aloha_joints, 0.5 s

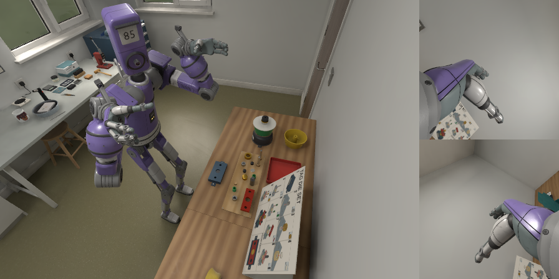R joints 64 59 18 129 28 -87 116, 409 -428 667, 97 20 16, 19 -98 8, 96, tips 15 -12 123, 21 106 124, 4 106 125, -13 107 122. L joints 87 0 -18 132 11 -101 116, 434 10 662, 54 -83 16, -84 -54 -1, 96, tips 15 12 123, 21 -106 124, 4 -106 125, -13 -107 122. Torso joints 506. Base. Camera 747 -743 1009, -30 63 -72, 93 36 -7
[1.515, -0.006, -0.307, 2.305, 0.194, -1.771, 2.024, 1.00, 0.015, 0.012, 0.123, 0.021, -0.106, 0.124, 0.004, -0.106, 0.125, -0.013, -0.107, 0.122, 1.123, 1.025, 0.319, 2.259, 0.483, -1.526, 2.030, 1.00, 0.015, -0.012, 0.123, 0.021, 0.106, 0.124, 0.004, 0.106, 0.125, -0.013, 0.107, 0.122, 0.506, 0.000, 0.000, 0.000]

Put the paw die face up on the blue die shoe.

[1.516, -0.006, -0.307, 2.305, 0.194, -1.771, 2.024, 1.00, 0.015, 0.012, 0.123, 0.021, -0.106, 0.124, 0.004, -0.106, 0.125, -0.013, -0.107, 0.122, 1.123, 1.025, 0.319, 2.259, 0.483, -1.525, 2.030, 1.00, 0.015, -0.012, 0.123, 0.021, 0.106, 0.124, 0.004, 0.106, 0.125, -0.013, 0.107, 0.122, 0.506, 0.002, -0.085, 0.008]
